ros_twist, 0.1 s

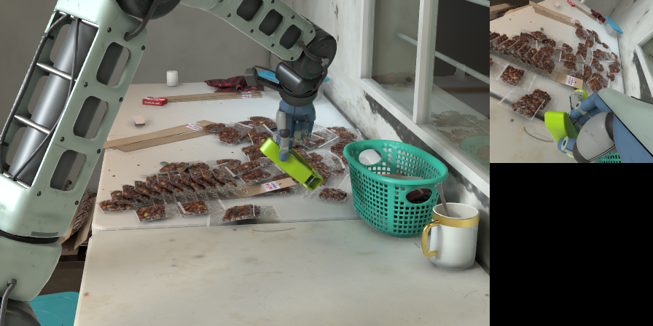R 691 388 149, -14 -14 -98, 19 97 -17, 9, tips 12 29 103, 20 51 105, 5 50 106, -9 36 47, -18 35 43. Camera 475 -950 562, 11 95 -30, 99 -11 0

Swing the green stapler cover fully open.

twist: {linear: {x: -0.025, y: -0.110, z: 0.022}, angular: {x: 0.05, y: 0.89, z: -0.53}}
gripper: {position: 0.000}
thumb: {thumb_x: 0.000, thumb_y: 0.000, thumb_z: 0.000}
index: {index_x: 0.000, index_y: 0.000, index_z: 0.000}
middle: {middle_x: 0.000, middle_y: 0.000, middle_z: 0.000}
ring: {ring_x: 0.000, ring_y: 0.000, ring_z: 0.000}
little: {little_x: 0.000, little_y: 0.000, little_z: 0.000}
